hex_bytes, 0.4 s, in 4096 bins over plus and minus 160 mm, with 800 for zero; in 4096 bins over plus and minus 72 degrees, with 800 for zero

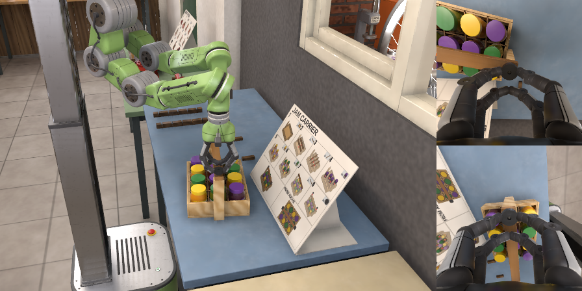R -2 659 1073, 0 100 0, -100 0 0, 21, tips 18 -18 145, 18 19 146, -18 5 141, -18 -5 141. L -4 659 1330, 0 100 1, -25 -1 97, 20, tips 19 18 145, 18 -18 146, -18 -5 141, -18 5 141. Base. Camera 841, 0 48 88, 100 1 0

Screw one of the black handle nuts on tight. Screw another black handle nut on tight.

84E7538007FD7FFD90F468077DA81A80083681E80082A81D8007CB82084E75280680A801D75F4980183C82D8007A78428007AF83C80085683C800800800
